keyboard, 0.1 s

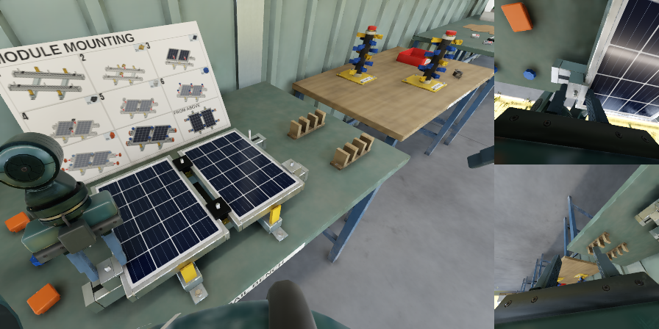R 408 247 270, 8 86 50, -99 1 13, 60. L -242 395 171, 17 96 -23, 81 0 59, 35. Base. Head 8 43. Camera 508, 0 68 73, 100 0 0

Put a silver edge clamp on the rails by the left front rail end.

L> z15
